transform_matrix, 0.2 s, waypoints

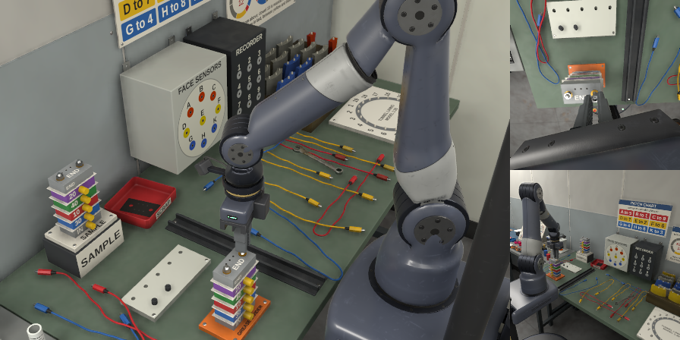R 348 140 181, 1 -1 -100, 24 -97 1, 12. Base. Camera -93 826 943, 42 -69 -59, -85 -52 1
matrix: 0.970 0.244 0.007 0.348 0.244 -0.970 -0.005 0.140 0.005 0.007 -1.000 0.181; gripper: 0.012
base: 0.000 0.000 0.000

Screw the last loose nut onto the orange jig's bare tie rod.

matrix: 0.970 0.243 0.007 0.348 0.243 -0.970 -0.006 0.140 0.005 0.007 -1.000 0.176; gripper: 0.000
